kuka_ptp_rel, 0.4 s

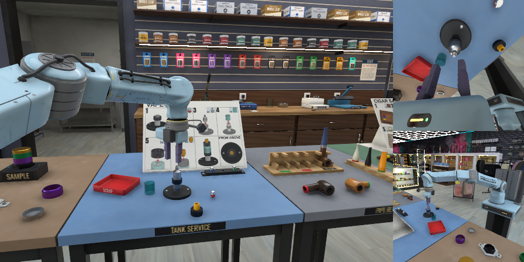R joints 9 73 -64 51 30 100 145, 662 -334 120, 0 1 -100, -76 -65 -1, 36. Torso joints 583. Camera -24 -281 348, 97 -16 -20, -16 -99 1

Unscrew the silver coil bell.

PTP_REL {A1 -1.32, A2 3.60, A3 -3.56, A4 2.97, A5 6.66, A6 -2.23, A7 18.50}
